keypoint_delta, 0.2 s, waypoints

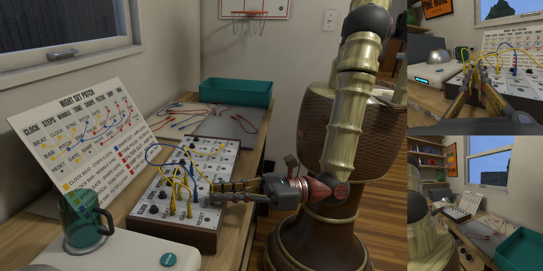R 33 391 518, -99 -2 -11, -11 -2 99, 8. Base. Camera 1318, 0 42 91, 100 0 0

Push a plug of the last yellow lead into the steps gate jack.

R501500501501508489498507509 B500500500
